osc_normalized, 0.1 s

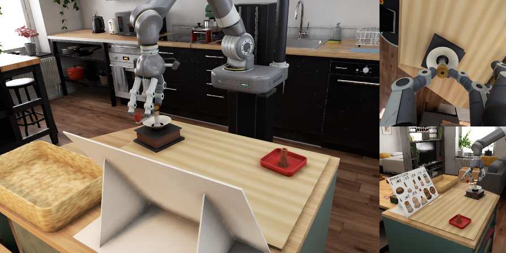R 600 -39 161, 1 0 -100, 96 27 1, 26, tips 0 -26 175, 30 113 165, 0 23 177, -30 115 165. Base. Camera 1361 702 534, -72 -56 -41, -59 80 -6

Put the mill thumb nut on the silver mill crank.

[0.000, 0.000, 0.000, 0.000, 0.000, -0.306, 0.85, 0.000, 0.000, 0.000, 0.000, 0.000, 0.000, 0.000, 0.000, 0.000, 0.000, 0.000, 0.000, 0.000, 0.000, 0.000]
